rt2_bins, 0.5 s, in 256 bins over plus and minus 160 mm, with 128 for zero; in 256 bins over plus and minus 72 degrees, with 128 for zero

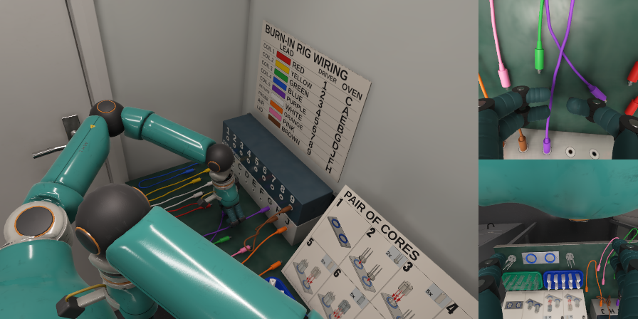R 197 -63 326, 0 0 -100, 0 100 0, 126, tips 0 -75 146, 12 74 147, -12 74 147. L 536 245 53, 15 -5 -99, 2 100 -5, 17, tips 0 18 130, 12 -16 130, -12 -16 131. Base. Camera 169 -317 840, 43 63 -64, 85 -52 6

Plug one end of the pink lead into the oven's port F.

0 128 128 128 128 128 128 0 128 128 128 128 128 128 128 128 128 122 65 116 129 129 129 220 128 128 128 128 128 128 128 128 128 128 128 128
